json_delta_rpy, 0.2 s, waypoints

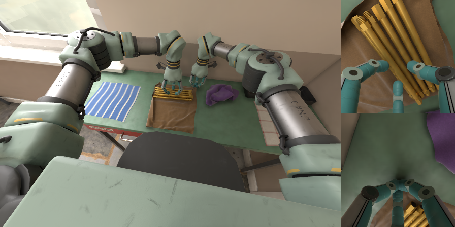R 653 -49 759, 3 1 -100, -100 -2 -3, 0, tips 0 -5 148, 5 4 147, -9 4 148. L 547 80 790, -3 0 -100, 100 3 -3, 35, tips 0 25 146, 22 -13 146, -22 -13 147. Base. Head 10 56. Camera 97 13 1243, 55 10 -83, 17 -99 0

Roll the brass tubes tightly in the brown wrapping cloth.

{"right": {"position": {"x": 0.3, "y": 0.0, "z": -0.3}, "grip": 0.35, "thumb": {"thumb_x": 0.0, "thumb_y": 32.4, "thumb_z": -24.7}, "index": {"index_x": -35.1, "index_y": -21.9, "index_z": -36.6}, "middle": {"middle_x": 38.1, "middle_y": -21.8, "middle_z": -36.7}}, "left": {"position": {"x": 15.0, "y": 1.6, "z": 3.9}, "rotation": {"roll": 0.0, "pitch": 4.2, "yaw": 0.0}, "thumb": {"thumb_x": 0.0, "thumb_y": 0.6, "thumb_z": 0.1}, "index": {"index_x": -0.2, "index_y": 0.0, "index_z": 0.0}, "middle": {"middle_x": -0.5, "middle_y": -0.1, "middle_z": 0.0}}, "base": {"forward": 0.1, "left": 0.0, "turn_left": 0.0}}
